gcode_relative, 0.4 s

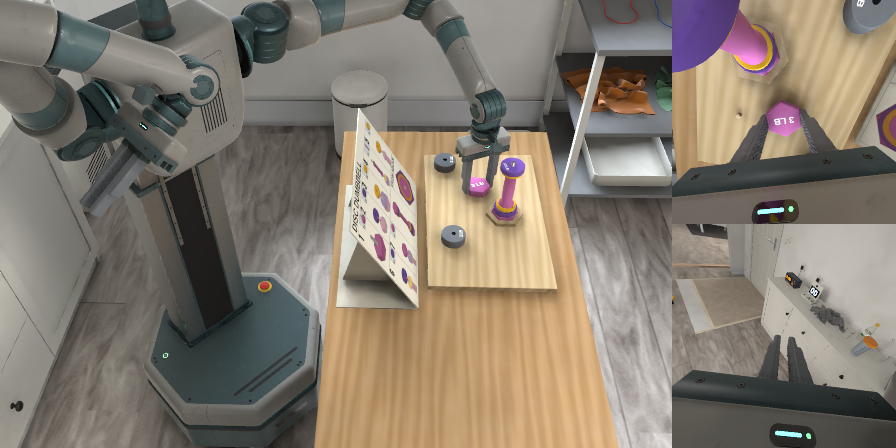R 359 -323 535, -3 -85 -52, -99 -6 16, 14. L 454 598 32, 0 0 -100, -41 -91 0, 58. Base. Camera 1234 -529 1290, -54 44 -72, 67 74 -5

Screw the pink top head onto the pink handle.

T1 G91 G1 X0.3 Y0.2 Z0.0
T2 G91 G1 X0.8 Y0.4 Z38.2 A-0.1 B-0.4 C21.7 S47.6
